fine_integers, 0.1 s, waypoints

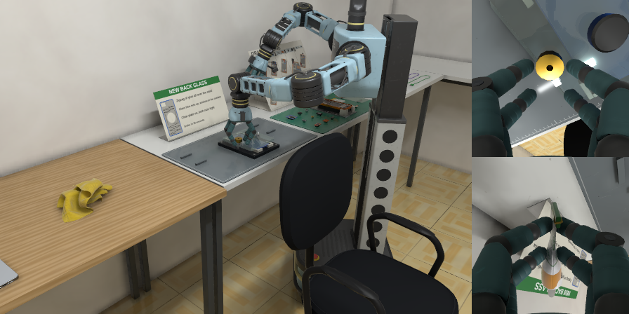R 466 -138 152, 44 16 -88, -40 92 -4, 0, tips 19 -4 129, 19 9 129, -19 13 129, -19 -11 130. L 461 249 52, 0 0 -100, -95 -32 0, 32, tips 19 24 131, 19 -24 131, -19 -24 131, -19 24 131. Base. Camera 301 1733 685, 11 -90 -43, -99 -12 0
46598,-13768,15216,-5541,25974,851,0,1880,-427,12907,1857,937,12947,-1857,1313,12920,-1857,-1090,12953,46063,24947,5246,-25485,18296,-23,3158,1892,2351,13104,1857,-2427,13135,-1857,-2361,13111,-1857,2365,13088,0,0,0

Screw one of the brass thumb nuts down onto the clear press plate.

46606,-13759,15209,-5539,25967,853,0,1901,568,12409,1957,-576,12236,-1757,-591,12022,-1757,708,12054,45355,24546,5246,-28939,12129,25,3166,1890,2365,13108,1857,-2470,13119,-1857,-2327,13136,-1857,2324,13138,58,9,1
